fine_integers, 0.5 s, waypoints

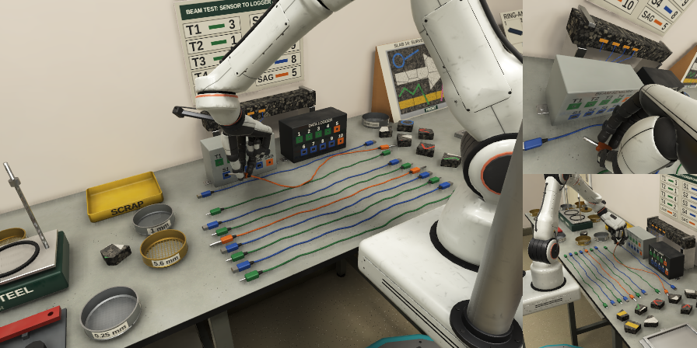R 568 263 80, 3 3 -100, 67 -74 -1, 9, tips 21 52 176, 34 81 178, 9 83 177, -14 60 80, -31 60 73. Base. Camera -234 552 539, 80 -34 -49, -44 -90 -9
56835,26314,8006,-29094,-11253,-617,880,2054,5163,17607,3374,8086,17797,868,8261,17713,-1440,6001,7965,-3118,5958,7256,0,0,0

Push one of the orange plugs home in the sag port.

56563,16405,7532,-31313,-1851,-615,0,2390,7963,16506,3086,6660,17253,791,6968,17140,-1471,6043,7918,-3062,5949,7257,2,-1,0
